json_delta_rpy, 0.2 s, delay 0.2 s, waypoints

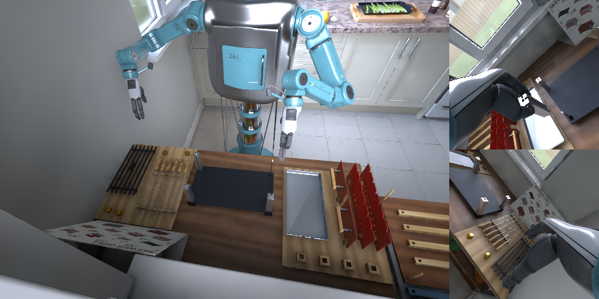R 386 -403 292, 0 0 -100, 90 43 0, 96, tips 15 -12 123, 21 106 124, 4 106 125. L 413 246 292, 0 0 -100, -98 -20 0, 19, tips 14 -28 124, 23 -62 125, 6 -63 125. Base. Camera 996 273 921, -59 -28 -76, -34 94 -8

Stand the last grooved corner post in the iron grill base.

{"right": {"position": {"x": -0.5, "y": 0.6, "z": -0.4}, "rotation": {"roll": 0.1, "pitch": 0.1, "yaw": 0.0}, "thumb": {"thumb_x": -0.1, "thumb_y": 0.1, "thumb_z": 0.0}, "index": {"index_x": 0.1, "index_y": 0.0, "index_z": 0.0}, "middle": {"middle_x": -0.1, "middle_y": 0.0, "middle_z": 0.0}}, "left": {"position": {"x": -5.2, "y": -27.6, "z": -4.2}, "rotation": {"roll": 0.0, "pitch": -0.1, "yaw": -1.3}, "grip": 0.04, "thumb": {"thumb_x": 3.0, "thumb_y": -19.0, "thumb_z": -5.0}, "index": {"index_x": -1.5, "index_y": 10.3, "index_z": -3.5}, "middle": {"middle_x": -0.3, "middle_y": 7.3, "middle_z": -3.0}}, "base": {"forward": 0.1, "left": 0.0, "turn_left": 0.0}}
